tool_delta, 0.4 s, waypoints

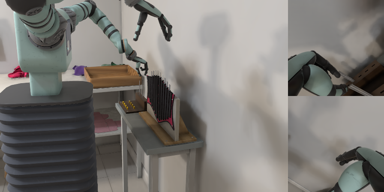R 24 98 929, 0 100 0, 99 0 14, 81, tips 13 -10 103, 18 89 104, 3 90 105. L -9 389 1696, 8 100 3, -92 9 -38, 8, tips 13 -25 104, 13 -55 105, 5 -36 63. Base. Camera 581, 0 29 96, 100 0 0

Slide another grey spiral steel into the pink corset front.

R500500500t500500500 L502504543500500500501t500500500i500500501m500500500 B500500500
